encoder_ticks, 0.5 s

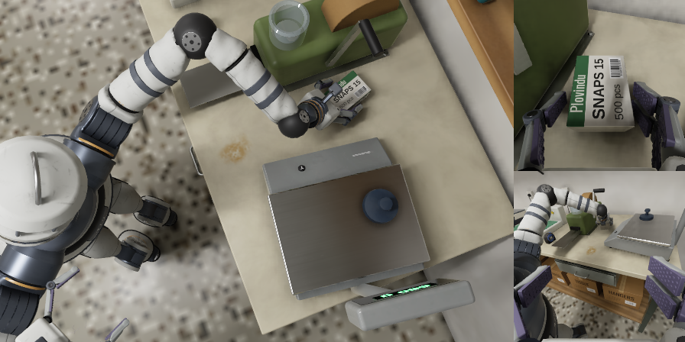R joints 158 83 100 140 141 48 8, 241 -92 1123, 31 89 -35, 92 -37 -12, 120. L joints 164 47 17 95 -112 -66 -73, 507 538 897, 34 69 -64, 90 -44 0, 89. Torso joints 383. Camera 473 81 1958, -8 18 -98, 91 41 0
3846,2997,3190,3646,3654,2596,2140,120,3913,2585,2239,3129,776,1296,1216,89,383

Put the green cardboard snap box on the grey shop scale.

3845,2997,3190,3646,3654,2595,2139,120,3901,2585,2237,3124,772,1304,1223,56,383
